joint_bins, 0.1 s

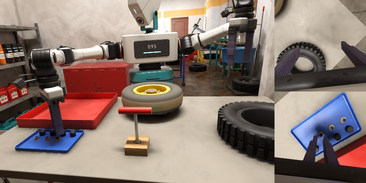R joints 90 47 -85 57 87 -94 -114, 576 -423 892, 0 0 -100, -83 -56 0, 18. L joints 123 52 -98 87 -71 108 -111, 463 316 1078, 0 1 -100, -53 85 1, 128. Torso joints 302. Base. Camera 1179 -169 1197, -95 6 -29, 8 99 -6

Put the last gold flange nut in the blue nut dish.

130 131 131 146 129 123 169 37 128 128 128 128 128 128 128 255 128 128 128 128
